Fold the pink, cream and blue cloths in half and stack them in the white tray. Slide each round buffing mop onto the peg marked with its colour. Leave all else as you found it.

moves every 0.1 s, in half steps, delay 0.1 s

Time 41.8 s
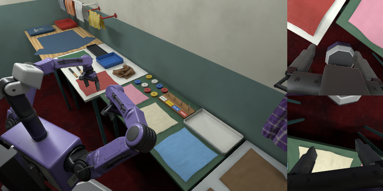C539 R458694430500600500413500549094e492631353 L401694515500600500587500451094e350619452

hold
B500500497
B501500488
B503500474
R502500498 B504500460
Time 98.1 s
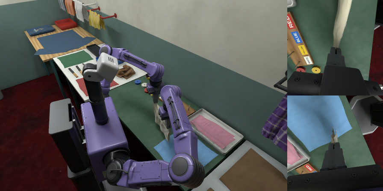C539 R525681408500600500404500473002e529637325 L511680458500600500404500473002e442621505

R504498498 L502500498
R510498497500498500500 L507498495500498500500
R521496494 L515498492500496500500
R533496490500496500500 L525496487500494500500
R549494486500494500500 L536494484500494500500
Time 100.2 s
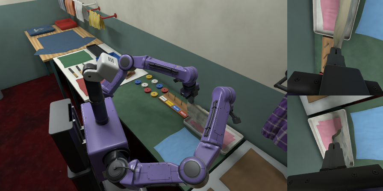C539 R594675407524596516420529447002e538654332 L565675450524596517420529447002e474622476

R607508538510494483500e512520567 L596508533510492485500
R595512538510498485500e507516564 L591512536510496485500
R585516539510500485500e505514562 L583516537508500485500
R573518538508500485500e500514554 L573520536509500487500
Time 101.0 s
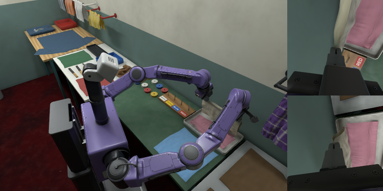C539 R620680417535590526427544447002e541659351 L589680460536590526428544447002e488636467

R526530519 L526530517
R517528512 L518528514
R511524509 L511524509
R507518505 L507520505
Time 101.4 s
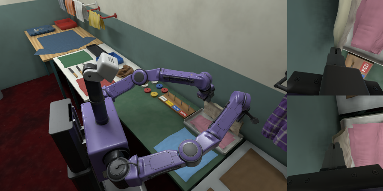C539 R624685420538589527429547448002e541660355 L594685462538588528429547448002e491641466

R502512504
hold
R500504500 L500504500
R500502500502500500500 L500502500
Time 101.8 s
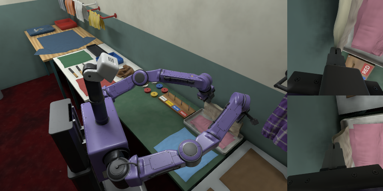C539 R625687421538588527429547448002e541661356 L594687463538588528429547448002e492642466

R500500500
hold
hold
hold
R498500498 L498500498
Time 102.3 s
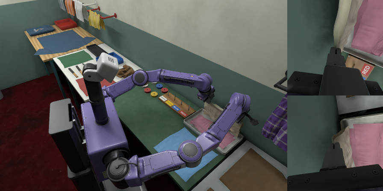C539 R625687421538588528429547448002e541661355 L594687463538588528429547448002e492642466

R496502496 L496502496
R491506493 L491506495
R487510489 L485510492
R480514486 L480514486
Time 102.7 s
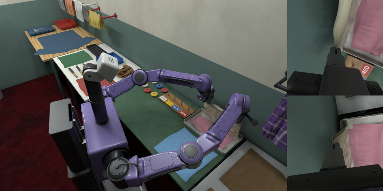C539 R624687420538588528429547448002e541662354 L594688462538588528429547448002e491641466

R476520483 L474518483
R469524479e508522443 L469524479
R467530476 L467528478
R465532474 L465532476
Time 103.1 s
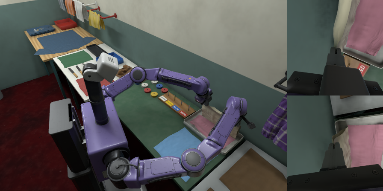C539 R621690418539588528429547448002e542663346 L590690460538588528429547448002e489638468

R465534474 L465534476
R465534476 L465536474
R465536476 L465536476
R467538478 L467538476
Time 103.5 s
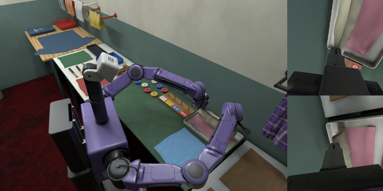C539 R615695414539588528429548448002e542667337 L585696456538588528429547448002e486633469

R467540478 L467538478e490490503
R469542477 L469540477
R469542477 L469540479
R471542479 L469542479
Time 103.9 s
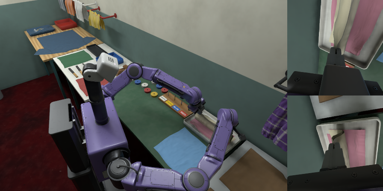C539 R611702410539588528429547448002e541669329 L580702452538588528429547448002e484631469

R471542479 L472544481
R474542481e492524467 L472544481
R476542483 L476542483
R478538484 L478538484
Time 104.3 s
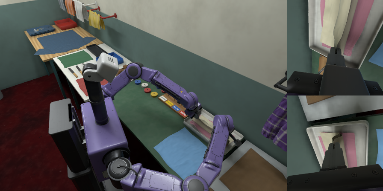C539 R607707408538588528429547448002e540672323 L576707450538588528429547448002e484630468

R483534488 L480534486
R485528490 L485528490
R489524491 L487522491
R491518493 L491516495
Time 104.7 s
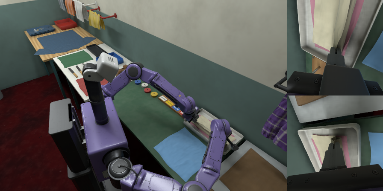C539 R604713405538588528429547448002e539675319 L573713447538588528429547448002e484630466

L494510497
R496506498 L498506498
hold
hold
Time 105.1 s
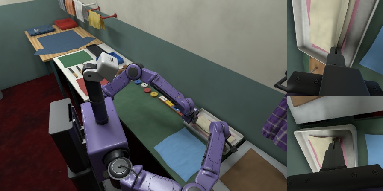C539 R603715405538588528429547448002e538675318 L572715447538588528429547448002e484630465

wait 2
R498500498 L496500498
R494500497 L494500497
R491500493 L489500493
R487500489 L487500491
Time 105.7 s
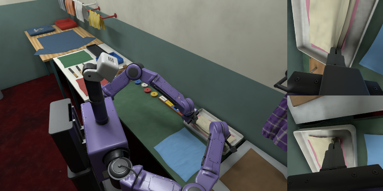C539 R602715405538588528429547448002e538675318 L572715447538588528429547448002e484630465

R487500489 L487500489
R489500491 L489500491
R493500495 L491500495
hold
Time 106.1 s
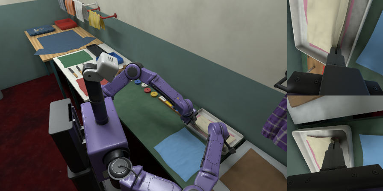C539 R601715403538588528429547448002e537675316 L570715445538588528429547448002e483629464

hold
hold
R498498500500500500510 L500498500500500500510
R498496498500500500514 L498496498500500500514
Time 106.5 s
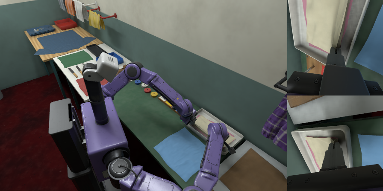C539 R600715403538588528429547448002e537675315 L569715445538588528429547448002e482628464

R496494498 L498494498
R496490496 L496490496
R496486496 L494488497
R493484495 L493484495
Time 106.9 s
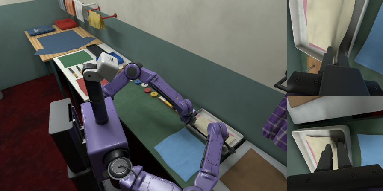C539 R600715402538588528429547448016e537675315 L569715445538588528429547448016e482628464

R494484497 L493486495
R494486497 L493486495
R491484495 L491486495
R489482493 L489480493e491492505
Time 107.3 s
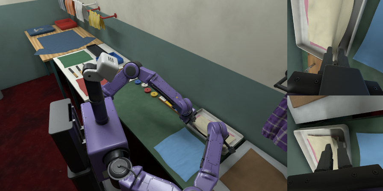C539 R599712402538588528429547448016e537674314 L568713444538588528429547448016e481627464

R485474490 L485474490
R478468484 L478468484
R471462479496500504500 L471462479496500504500
R463458472493500509508e492486487 L463458474493500509508
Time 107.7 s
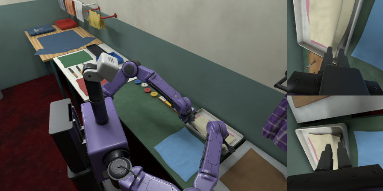C539 R597709400538588528429547448016e536673312 L566709442538588528429547448016e479625465

R456458467488500515500e493482489 L456460467490500515500
R450460463486500520511 L450462463488500519506
R445468460484500522500 L445468458486500522500
R443474458484500522506 L443472456484500522507
